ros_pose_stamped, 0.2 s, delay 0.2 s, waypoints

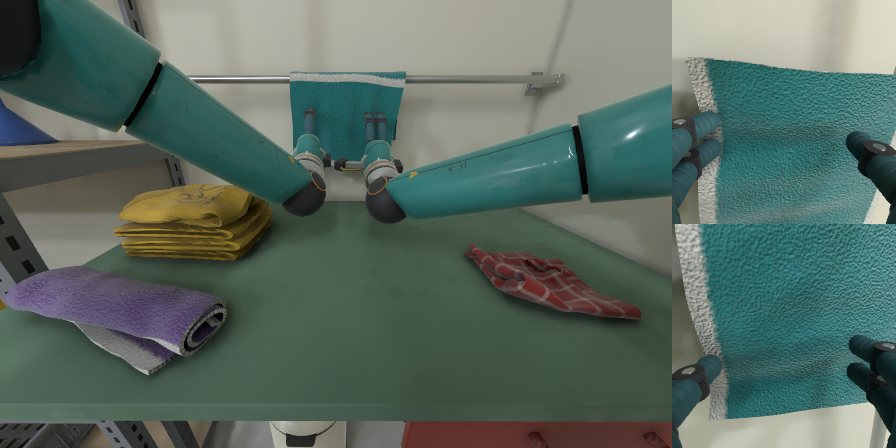R 760 -80 1029, 96 1 28, -28 0 96, 96, tips 0 -56 146, 12 56 147, -12 56 147. L 763 50 1039, 96 0 27, -27 1 96, 95, tips 0 56 146, 12 -56 146, -12 -56 147. Base. Head 0 24. Camera 200 0 1073, 91 0 -41, 0 -100 0
right_pose: {position: {x: 0.7603, y: -0.0797, z: 1.0290}, orientation: {x: 0.422, y: 0.427, z: 0.568, w: 0.563}}
right_gripper: {position: 0.0956}
right_thumb: {thumb_x: 0.0000, thumb_y: -0.0564, thumb_z: 0.1457}
right_index: {index_x: 0.0115, index_y: 0.0561, index_z: 0.1467}
right_middle: {middle_x: -0.0115, middle_y: 0.0565, middle_z: 0.1469}
left_pose: {position: {x: 0.7629, y: 0.0505, z: 1.0388}, orientation: {x: 0.426, y: 0.427, z: 0.562, w: 0.566}}
left_gripper: {position: 0.0951}
left_thumb: {thumb_x: 0.0000, thumb_y: 0.0564, thumb_z: 0.1457}
left_index: {index_x: 0.0115, index_y: -0.0557, index_z: 0.1464}
left_middle: {middle_x: -0.0115, middle_y: -0.0560, middle_z: 0.1468}
base: {forward: 0.0000, left: 0.0000, turn_left: 0.000}
head: {pan: -0.001, tilt: 0.418}

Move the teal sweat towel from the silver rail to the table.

right_pose: {position: {x: 0.7723, y: -0.0797, z: 1.0310}, orientation: {x: 0.418, y: 0.422, z: 0.572, w: 0.566}}
right_gripper: {position: 0.0649}
right_thumb: {thumb_x: 0.0000, thumb_y: -0.0444, thumb_z: 0.1457}
right_index: {index_x: 0.0115, index_y: 0.0354, index_z: 0.1467}
right_middle: {middle_x: -0.0115, middle_y: 0.0365, middle_z: 0.1468}
left_pose: {position: {x: 0.7749, y: 0.0505, z: 1.0408}, orientation: {x: 0.425, y: 0.427, z: 0.562, w: 0.567}}
left_gripper: {position: 0.0640}
left_thumb: {thumb_x: 0.0000, thumb_y: 0.0444, thumb_z: 0.1457}
left_index: {index_x: 0.0115, index_y: -0.0343, index_z: 0.1464}
left_middle: {middle_x: -0.0115, middle_y: -0.0360, middle_z: 0.1467}
base: {forward: 0.0001, left: -0.0003, turn_left: 0.000}
